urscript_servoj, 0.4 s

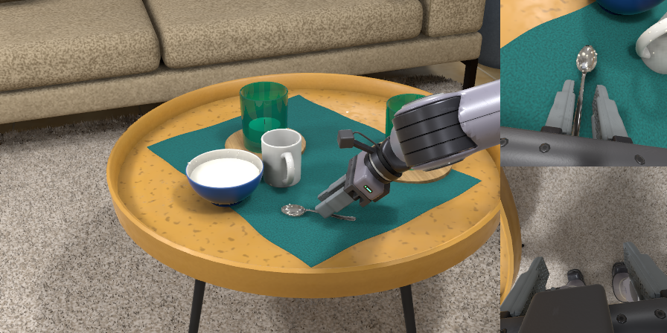R joints 95 5 -101 78 -83 80 -108, 454 7 570, 0 0 -100, 0 -100 0, 94. L joints 8 80 -43 107 18 -69 -65, 378 568 447, 36 61 -70, 89 -45 6, 24. Torso joints 24. Camera -607 935 1135, 84 -19 -50, -25 -97 -4
servoj([1.6556, 0.0864, -1.7712, 1.3611, -1.4458, 1.4008, -1.8849]) # right
rq_move(0) # right
servoj([0.1425, 1.3882, -0.7497, 1.8746, 0.3054, -1.1988, -1.1342]) # left
rq_move(189) # left
set_torso([0.024])

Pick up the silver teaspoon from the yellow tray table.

servoj([0.1359, 1.3871, -0.7558, 1.8667, 0.3009, -1.1756, -1.1411]) # left
